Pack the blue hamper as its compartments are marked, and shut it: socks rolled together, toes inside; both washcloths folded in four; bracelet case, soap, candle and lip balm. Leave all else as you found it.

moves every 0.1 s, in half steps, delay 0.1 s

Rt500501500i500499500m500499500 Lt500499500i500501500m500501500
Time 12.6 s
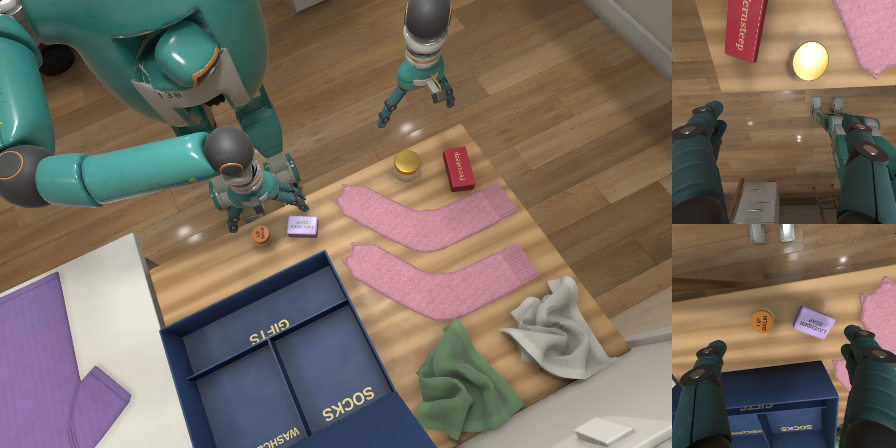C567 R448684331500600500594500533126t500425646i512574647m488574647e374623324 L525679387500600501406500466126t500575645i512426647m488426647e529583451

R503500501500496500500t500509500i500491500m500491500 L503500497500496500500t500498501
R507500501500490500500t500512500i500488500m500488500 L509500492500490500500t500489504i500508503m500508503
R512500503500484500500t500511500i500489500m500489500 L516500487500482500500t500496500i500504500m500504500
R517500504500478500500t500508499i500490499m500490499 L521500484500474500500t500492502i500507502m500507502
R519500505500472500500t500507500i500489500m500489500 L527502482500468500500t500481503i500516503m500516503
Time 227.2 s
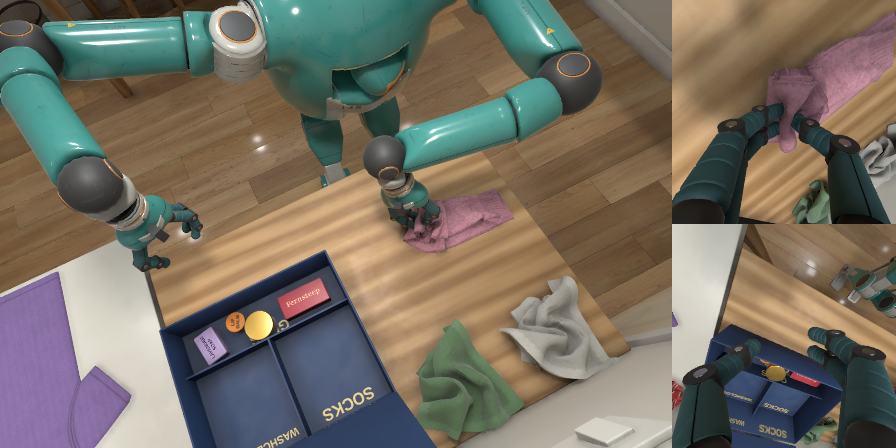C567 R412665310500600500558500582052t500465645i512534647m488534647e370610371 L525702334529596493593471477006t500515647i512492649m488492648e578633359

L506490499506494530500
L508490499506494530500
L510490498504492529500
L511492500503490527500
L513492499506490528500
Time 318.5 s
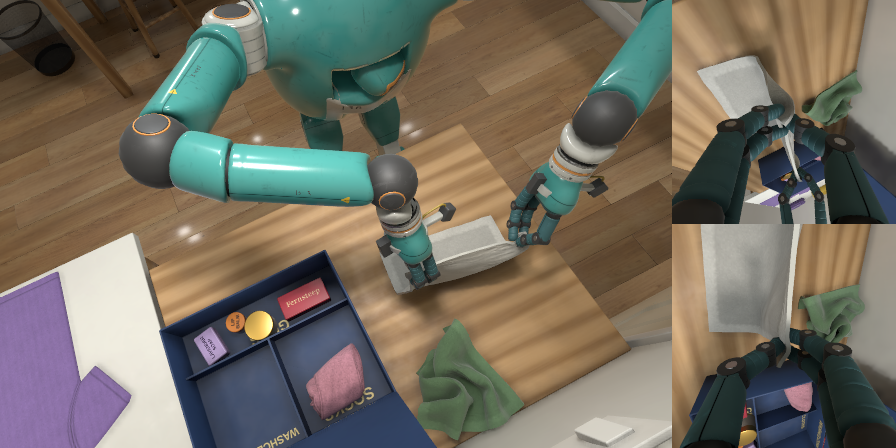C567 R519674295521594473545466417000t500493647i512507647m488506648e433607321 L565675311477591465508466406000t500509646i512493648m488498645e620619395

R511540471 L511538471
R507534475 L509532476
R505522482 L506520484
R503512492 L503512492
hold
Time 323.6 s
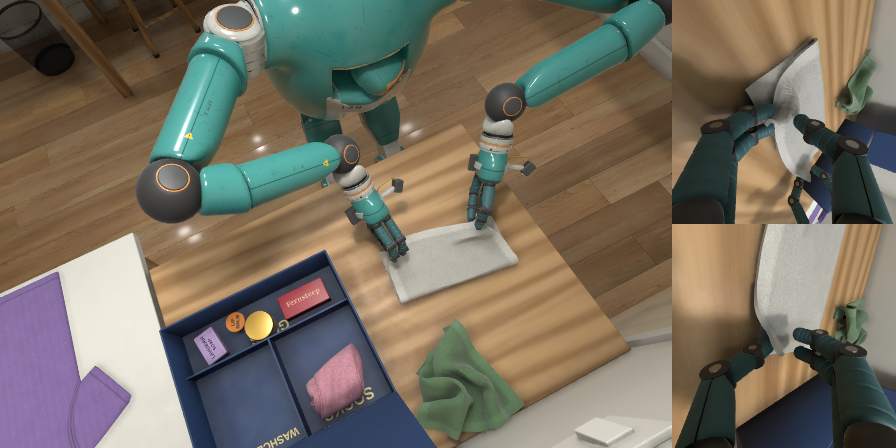C567 R510703317539574446543433439020t500481645i512518646m488518646e428627317 L556703334487574434489433427020t500519645i512482646m488482647e627637404

R487500514505498507500 L503500518507502497500
R482500519508498508500 L504500524510502493500
R481500521509498507500 L503498527513500494500
R484496522512496508500e492478506 L502496525514496496500
R486492519514494512500e496464506 L503492523516496497500
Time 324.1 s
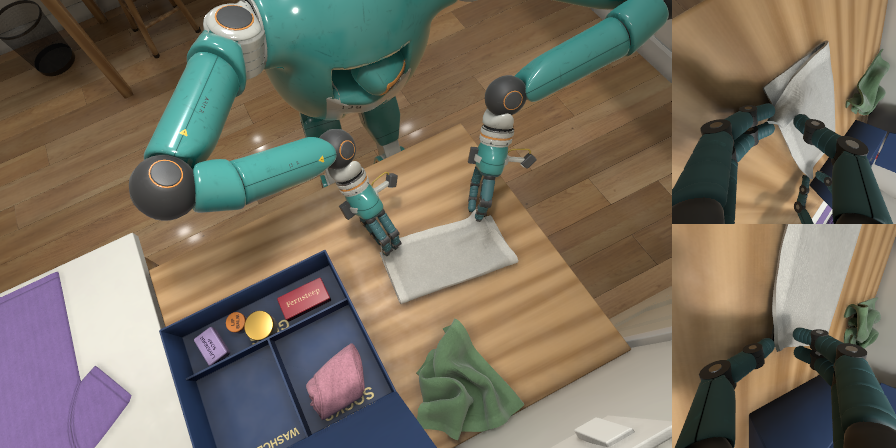C567 R506703321536579451547439436020t500481645i512518646m488518646e426625317 L557704339489579440486439422020t500519645i512482646m488482647e627634405

R487488514514494513500e492464508 L504488520519496498500e495470493
R492480508516492513500 L507480510516494497500
R500470500514490512500 L507472501512494497500
R504472498510490509500 L506474499511494500500
R506470498509490507500 L508472499508496499500
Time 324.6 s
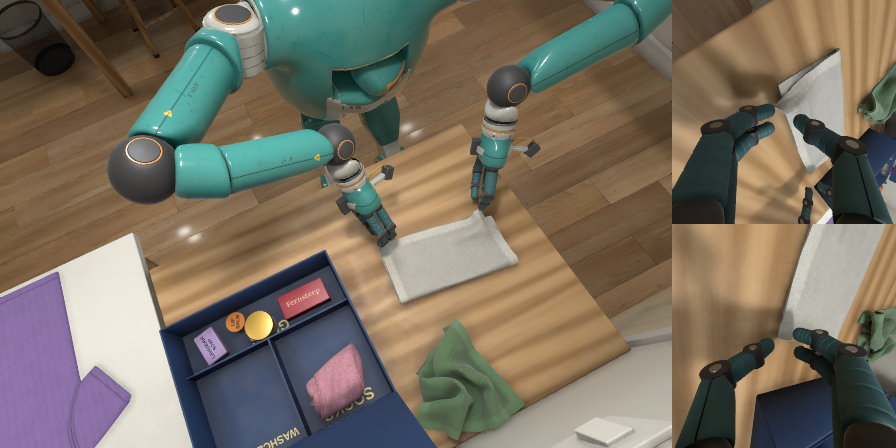C567 R503699325530589464558454433020t500481645i512518646m488518646e424615320 L558699344494587452489451413020t500519645i512482646m488482647e626627404

R505470496508492508500 L507472497506498499500
R507472495507494506500 L505474496506498499500
R505478496506494504500 L505480496
R503484497 L503484497502498499500
L501492497502498499500
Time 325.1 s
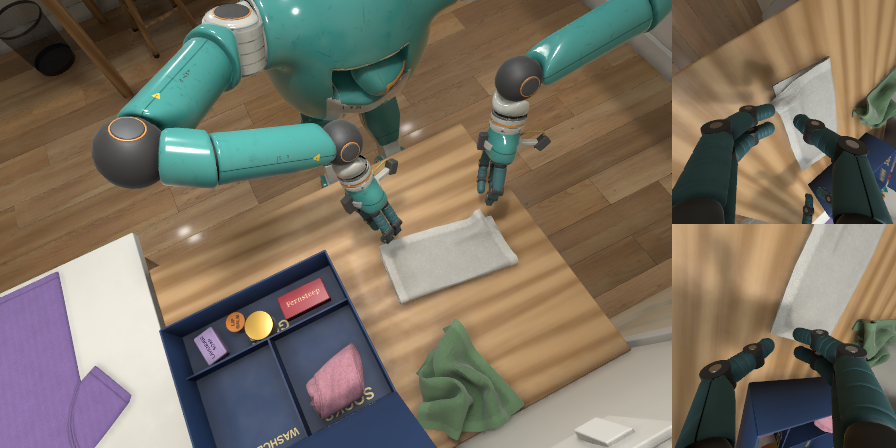C567 R504691324527592473565462434020t500481645i512518646m488518646e422609322 L560692343495590457491457410020t500519645i512482646m488482647e626623405

R502498499 L500498500
hold
hold
hold
R506500499502494504500t500491500i500509500m500509500 L509494501t500508500i500491500m500491500
R514500498502486506500t500483500i500518500m500517500e517490499 L518488501t500510500i500490500m500490500
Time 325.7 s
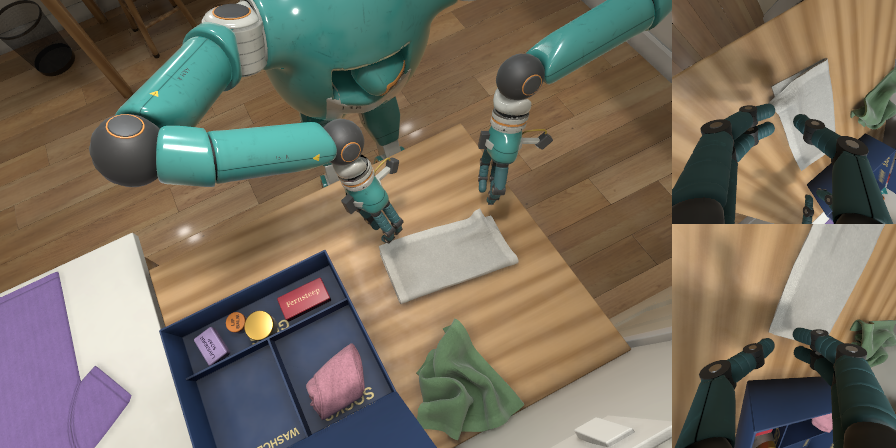C567 R505690324527593473565462434020t500481645i512518646m488518646e422608322 L560691343496590458492457410020t500519645i512482646m488482647e625622404

R525498498503480507500t500484500m500516500 L529480501
R530498498504476509500t500489500m500511500 L536472502
R531498495504472509500 L539470500
R531498495504472509500 L538468497
R531498495504472509500 L537468495
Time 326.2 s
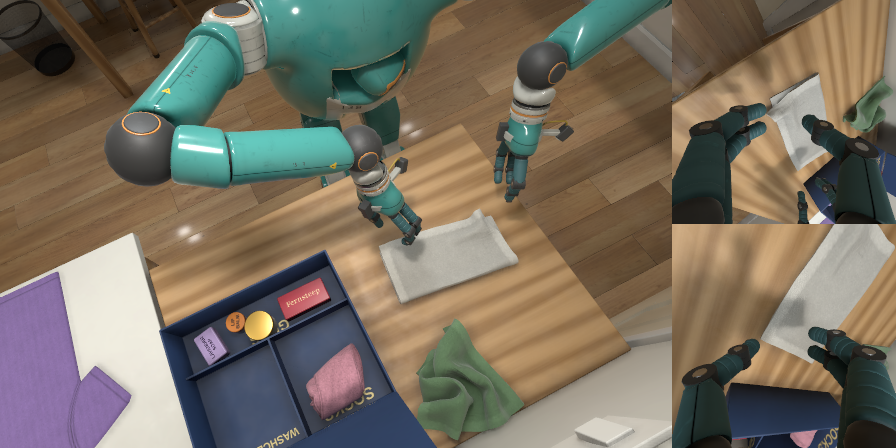C567 R511690323524595481580470448055t500463645i512535647m488535646e429607321 L568685343496590457492457410039t500529645i512473646m488472647e628619414

R533498495504472509500 L537468495
R532500493504472509500 L536468493
R530500494504472509500 L533468490
R530500494504474509500 L532466488498502501500
R532500493504474509500e539502499 L534466488497504499500
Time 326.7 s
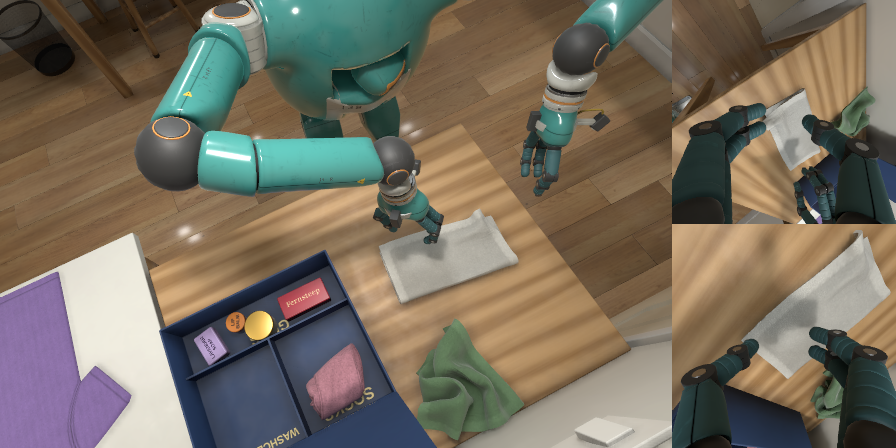C567 R520690322519598491593479470056t500463645i512536647m488536646e439608320 L578676341496590458492457410040t500529645i512472646m488472647e629616422

R531500491504472509500 L533466486496506500500e498486520
R531500491504472509500 L530466485496506500500e499488518
R531502491504472509500 L529466481496506500500
R531504491502472510500 L528470479496506502500
R534508488499472509500 L523474482498506501500
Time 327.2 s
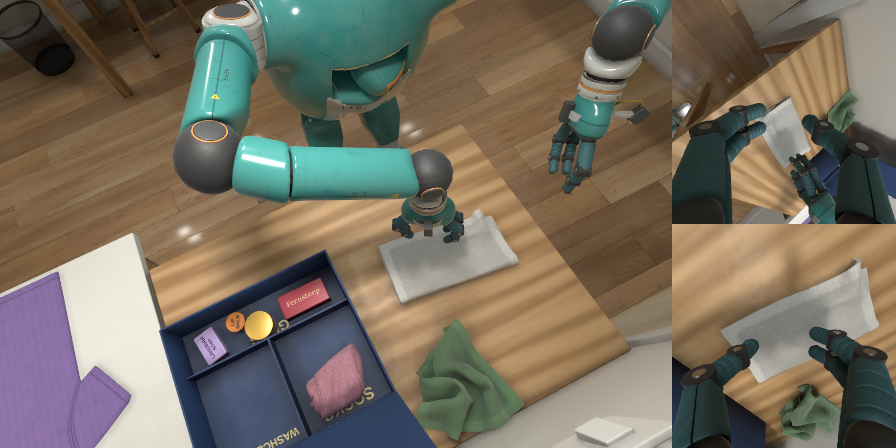C567 R528690320511599499599489495056t500463645i512536647m488536646e450611319 L586667337493589455487454412040t500529645i512472646m488472647e629613427

R536516487499472507500 L515480489497504499500
R536524487499472507500 L506488493
R532530488497472508500 L501496497
R522540490496474506500
R511546495498480505500
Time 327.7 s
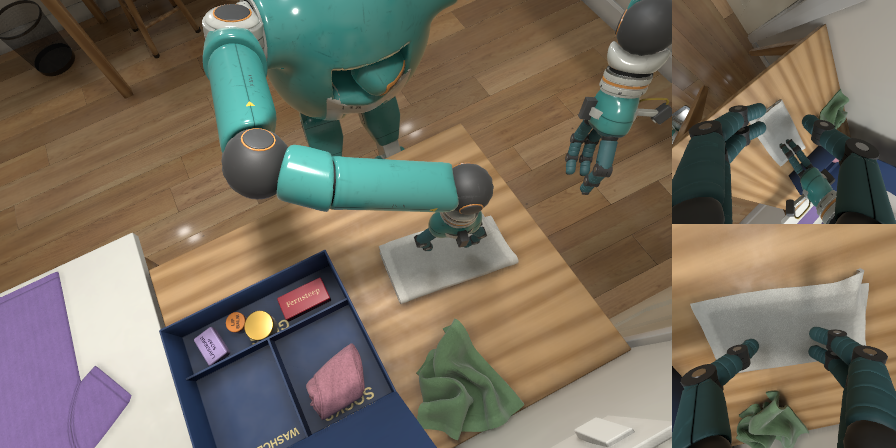C567 R537695317502600501597497522056t500463645i512536647m488536646e464617320 L590662334492588453485453413040t500529645i512472646m488472647e629613428

R506544498499488503500e518524501
R502538499e513516501
R500522500
R500508500
hold
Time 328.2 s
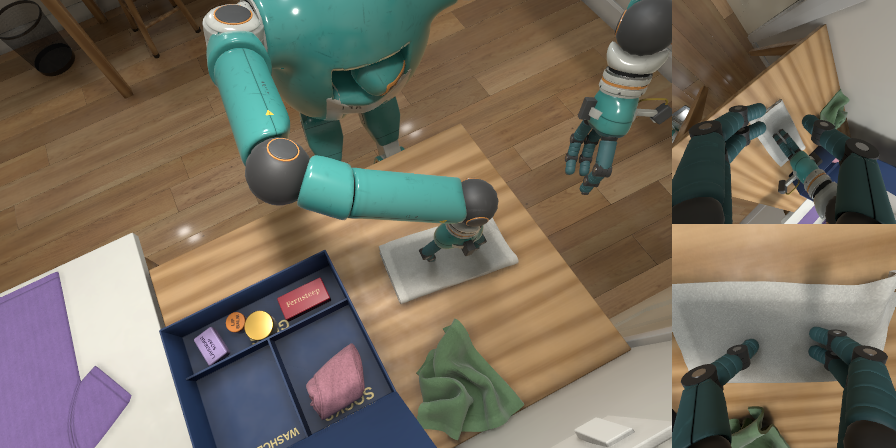C567 R539705316500600500595500532056t500463645i512536647m488536646e468623320 L590662334492588453485453413040t500529645i512472646m488472647e629613428

hold
hold
R500502500
R500504500
R500506500
R500506500
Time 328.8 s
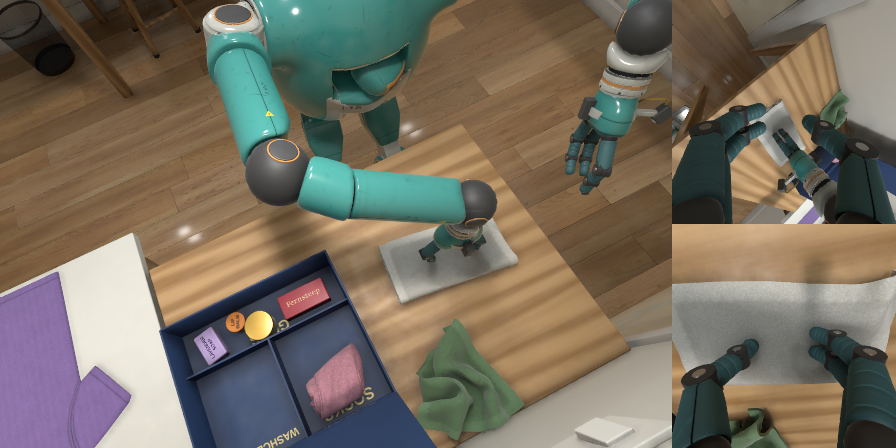C567 R539706316500600500595500532056t500463645i512536647m488536646e468624320 L590662334492588453485453413040t500529645i512472646m488472647e629613428

hold
R500504500
R500504500
R500504500
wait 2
Ri500501500
Rm500501501
